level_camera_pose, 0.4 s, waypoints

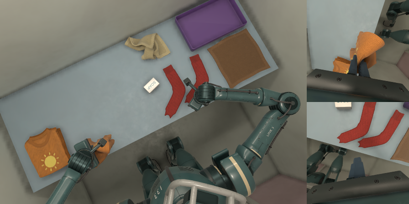R 202 1039 147, 0 100 1, 55 -1 84, 0. L -261 981 -73, -8 99 14, 44 17 -88, 6. Base. Camera 2061, 0 99 13, 100 0 0
R550760287500600501555499584000 L435745232492599514544517412006 B500500500

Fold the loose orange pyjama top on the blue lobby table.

R550760287500600501555499584002 L435745232492599514544516412005 B492473500
